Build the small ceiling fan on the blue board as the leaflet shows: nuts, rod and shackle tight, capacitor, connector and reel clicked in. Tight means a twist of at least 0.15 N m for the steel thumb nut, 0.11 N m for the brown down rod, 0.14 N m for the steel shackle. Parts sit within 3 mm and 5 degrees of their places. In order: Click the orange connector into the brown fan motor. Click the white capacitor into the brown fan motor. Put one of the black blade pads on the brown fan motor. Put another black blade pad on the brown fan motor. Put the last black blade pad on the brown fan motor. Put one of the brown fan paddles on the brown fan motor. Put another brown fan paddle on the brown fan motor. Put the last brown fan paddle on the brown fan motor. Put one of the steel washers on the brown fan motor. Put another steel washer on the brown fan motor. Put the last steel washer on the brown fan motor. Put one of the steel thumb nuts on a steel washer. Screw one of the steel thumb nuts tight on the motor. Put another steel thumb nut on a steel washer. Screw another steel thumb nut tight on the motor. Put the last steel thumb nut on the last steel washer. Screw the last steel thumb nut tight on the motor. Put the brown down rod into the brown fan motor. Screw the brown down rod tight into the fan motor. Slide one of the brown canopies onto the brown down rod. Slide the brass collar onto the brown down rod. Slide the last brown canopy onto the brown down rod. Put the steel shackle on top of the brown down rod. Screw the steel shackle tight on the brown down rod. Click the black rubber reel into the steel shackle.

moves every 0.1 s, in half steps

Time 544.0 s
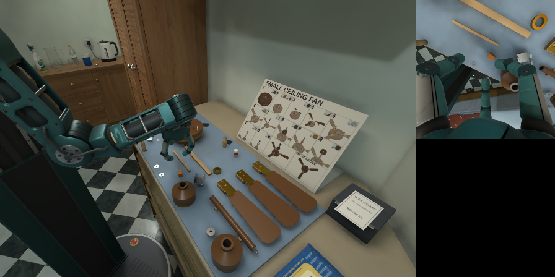C536 R472612384492599515546517413057t500448653i525514652m475514652e423570342

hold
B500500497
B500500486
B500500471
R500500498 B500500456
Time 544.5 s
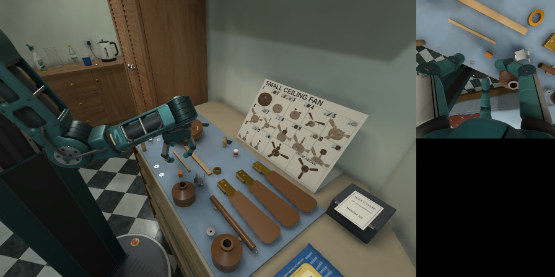C536 R474612381492599515543517411057t500448653i525514652m475514652e423570340

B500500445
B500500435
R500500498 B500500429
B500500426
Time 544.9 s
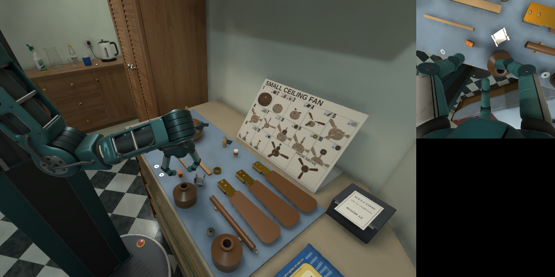C536 R479612363495599516526517405057t500448653i525514652m475514652e421570333

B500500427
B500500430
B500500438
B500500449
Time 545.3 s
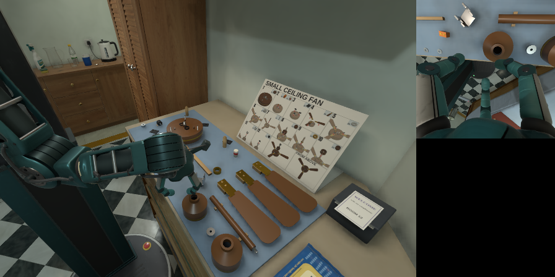C536 R481612343499599517506517402057t500448653i525514652m475514652e418570326

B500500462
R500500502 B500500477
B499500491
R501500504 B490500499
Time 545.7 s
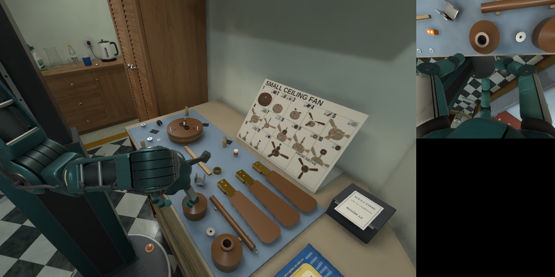C536 R480612335500598517498517402057t500448653i525514652m475514652e416570323

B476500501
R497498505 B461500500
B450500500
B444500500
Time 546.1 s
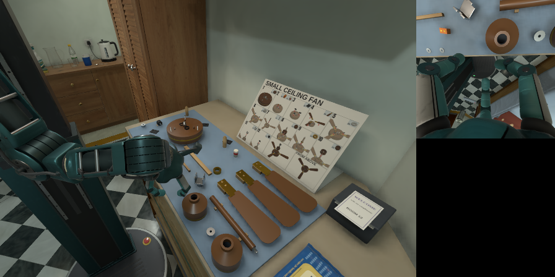C536 R473612347500598518498518402057t500448653i525514652m475514652e408570335

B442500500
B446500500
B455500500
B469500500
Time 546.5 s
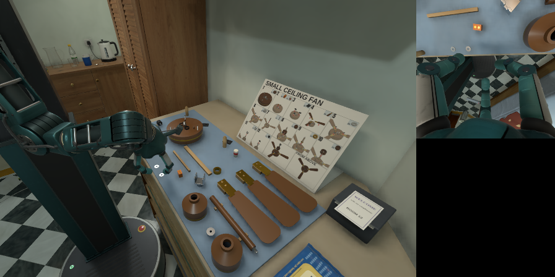C536 R459611367500599517498517401057t500448653i525514652m475514652e396570354

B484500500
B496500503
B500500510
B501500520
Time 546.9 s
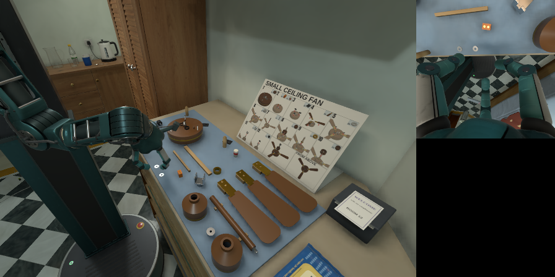C536 R457612371500599517499517401057t500448653i525514652m475514652e393570358

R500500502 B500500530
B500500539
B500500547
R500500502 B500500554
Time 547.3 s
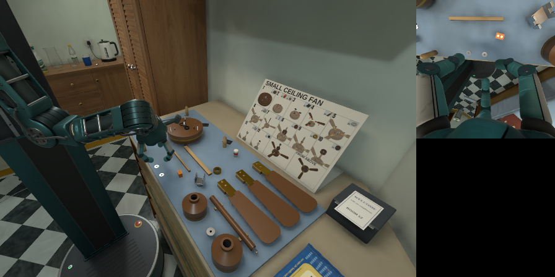C536 R457612382498599517510517402057t500448653i525514652m475514652e396570361

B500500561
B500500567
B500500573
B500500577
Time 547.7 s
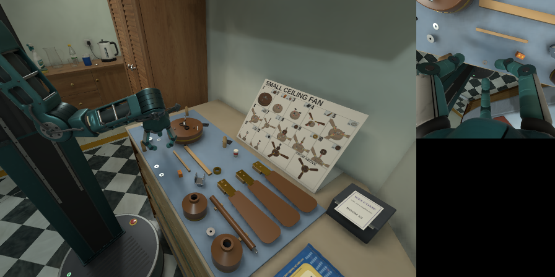C536 R455612401495599516529517406057t500448653i525514652m475514652e399570369

B500500580
R498500502 B500500582
B500500583
B500500583
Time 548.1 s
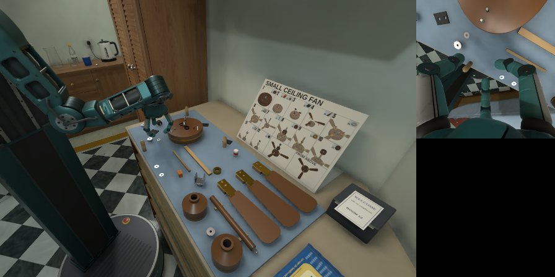C536 R448612421492599515548517414057t500448653i525514652m475514652e400570379

B500500581
B500500579
B500500575
B500500570
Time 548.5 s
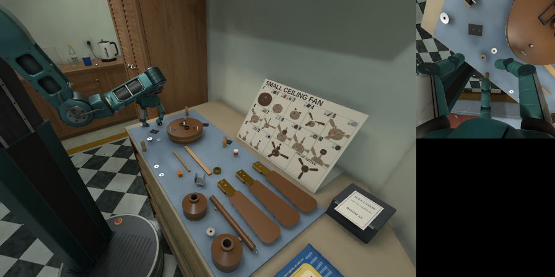C536 R434612443488599512569517430057t500448653i525514652m475514652e399570388

B500500564
B500500558
R502500498 B500500551
B500500543
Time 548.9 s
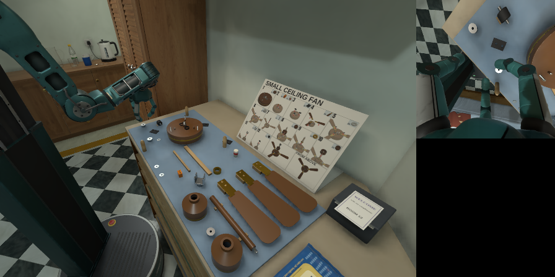C536 R422612455486599510580517443057t500448653i525514652m475514652e397570395

B500500534
B500500525
B500500515
R502498498 B500500507
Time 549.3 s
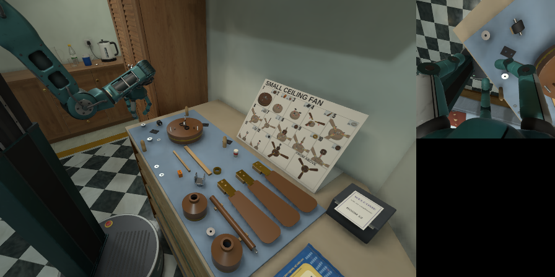C536 R416612459485599509585517449057t500448653i525514652m475514652e395570397

hold
hold
hold
R507502491496508501500
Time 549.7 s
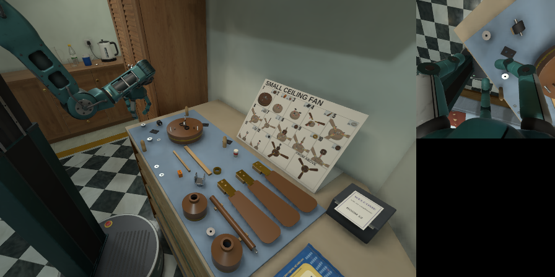C536 R416612459485599509585517450057t500448653i525514652m475514652e395570398

R517504477494518499500
R531508459490534497500
R542512441486550498500
R554514426485562496500
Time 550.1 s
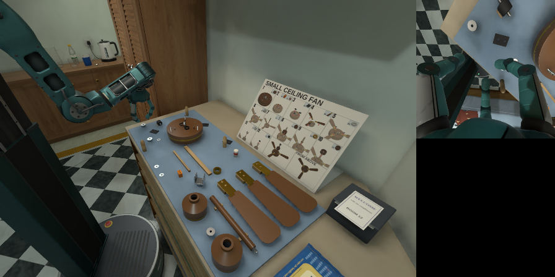C536 R420613453487599505574513434057t500448653i525514652m475514652e393571393

R563518418485570496500
R567518416487574496500
R569518417488574498500
R571520419488574498500
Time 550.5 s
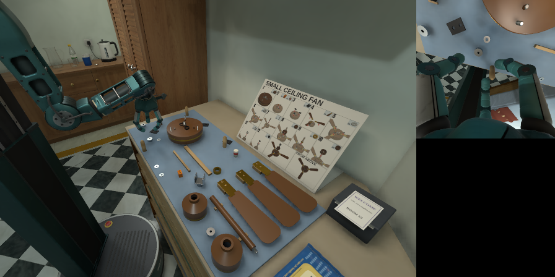C536 R436617433490600501525503403057t500448653i525514652m475514652e388572385

R575520419488574498500
R575520415490572497500
R574520413492572497500
R573518413493574497500
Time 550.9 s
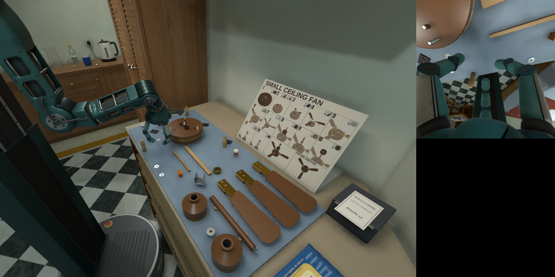C536 R451621415490600499471496404057t500448653i525514652m475514652e388572383

R573518413493574495500
R571518413495574493500
R569518414497572492500
R563518418497566490500
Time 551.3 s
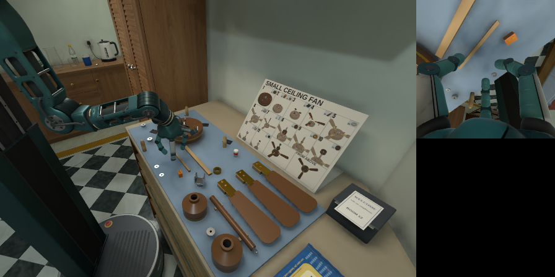C536 R464625399493600501430496429057t500448653i525514652m475514652e391572381

R553516430496556488500
R537512448497540490500
R524508466495524495500
R512504484495512497500
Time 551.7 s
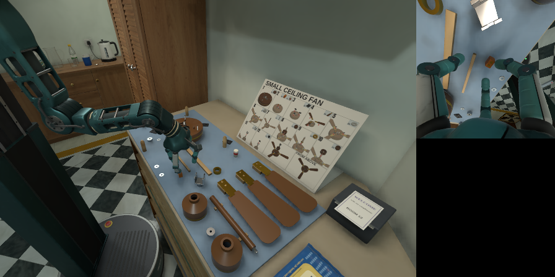C536 R475628385499600501408499460057t500448653i525514652m475514652e393572380

hold
hold
hold
hold
hold
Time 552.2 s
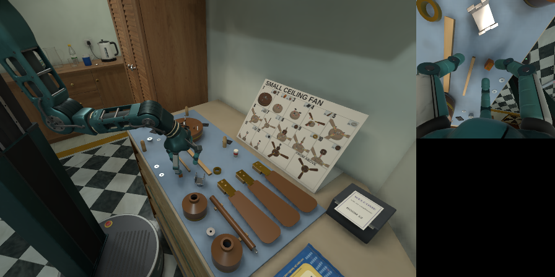C536 R475628384500600500408500462057t500448653i525514652m475514652e393572380

hold
R500512502
R500522502
R500532502502502500500
